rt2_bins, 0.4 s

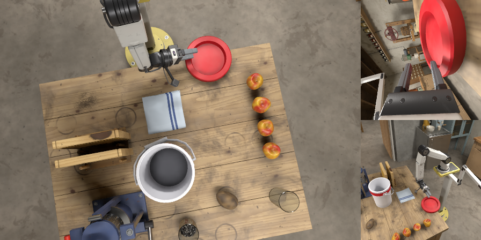R 387 196 66, -9 96 -27, 2 -27 -96, 40. Camera 729 85 1043, -10 2 -99, 18 98 0

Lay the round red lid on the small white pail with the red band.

0 98 107 114 135 129 130 105
